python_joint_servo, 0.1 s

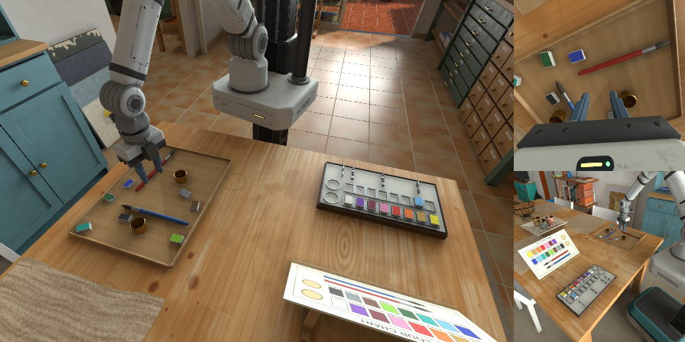R joints -2 37 107 0 36 -85, 577 14 67, 0 0 -100, -100 6 0, 38. Torso joints 454. Camera 866 519 574, -62 -36 -70, -52 86 1
arm.servo_j([-0.026, 0.642, 1.870, 0.006, 0.630, -1.484])
arm.gripper.move(0.038)
torso.move(0.454)

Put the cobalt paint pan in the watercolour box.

arm.servo_j([0.059, 0.680, 1.801, 0.005, 0.652, -1.656])
